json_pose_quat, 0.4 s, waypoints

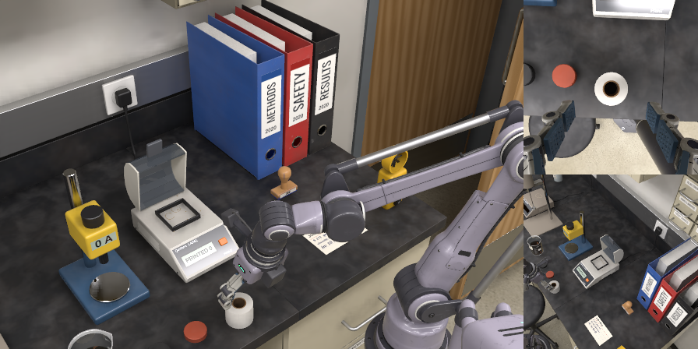R 309 6 1013, 24 -24 -94, -69 -72 0, 84. Camera 189 781 1881, 9 -79 -61, -99 -12 0
{"arm": {"position": [0.309, 0.006, 1.013], "rotation": [0.066, 0.914, -0.368, 0.160], "gripper": 0.084}}

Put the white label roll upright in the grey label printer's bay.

{"arm": {"position": [0.327, -0.012, 0.947], "rotation": [0.066, 0.910, -0.376, 0.163]}}
